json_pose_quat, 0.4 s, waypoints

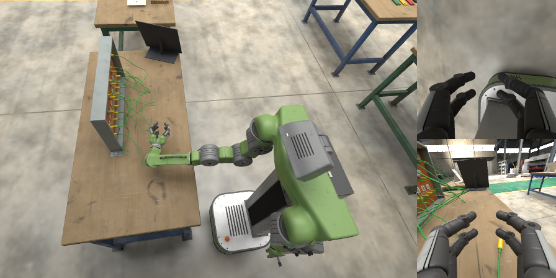R 545 -500 940, -20 -96 -18, -98 21 -3, 34, tips 18 -25 146, 18 25 147, -18 25 147, -18 -25 147. L -146 274 411, -27 11 -96, 96 1 -27, 40, tips 18 28 147, 18 -28 147, -18 -28 147, -18 28 147. Base. Camera 462 262 2112, -14 -48 -87, -99 15 8
{"right": {"position": [0.545, -0.500, 0.940], "rotation": [0.489, 0.475, -0.604, 0.413], "gripper": 0.034, "thumb": [0.018, -0.025, 0.146], "index": [0.018, 0.025, 0.147], "middle": [-0.018, 0.025, 0.147], "ring": [-0.018, -0.025, 0.147]}, "left": {"position": [-0.146, 0.274, 0.411], "rotation": [0.138, -0.703, -0.696, 0.058], "gripper": 0.040, "thumb": [0.018, 0.028, 0.147], "index": [0.018, -0.028, 0.147], "middle": [-0.018, -0.028, 0.147], "ring": [-0.018, 0.028, 0.147]}, "base": [0.000, 0.000, 0.000]}

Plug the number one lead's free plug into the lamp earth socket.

{"right": {"position": [0.514, -0.509, 0.918], "rotation": [0.487, 0.455, -0.668, 0.331], "gripper": 0.035, "thumb": [0.018, -0.025, 0.147], "middle": [-0.018, 0.026, 0.147], "ring": [-0.018, -0.026, 0.147]}, "left": {"index": [0.018, -0.028, 0.146], "middle": [-0.018, -0.028, 0.146], "ring": [-0.018, 0.028, 0.146]}}
